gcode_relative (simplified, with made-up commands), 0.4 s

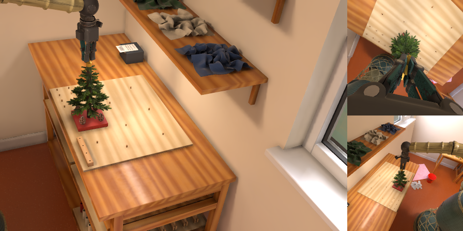R 726 96 1183, 0 1 -100, 54 -84 0, 5. Camera 699 -1456 2084, 21 77 -61, 98 -18 12

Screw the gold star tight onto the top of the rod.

G91 G1 X0.5 Y-0.9 Z-0.1 A-0.3 B0.0 C2.8 S45.4
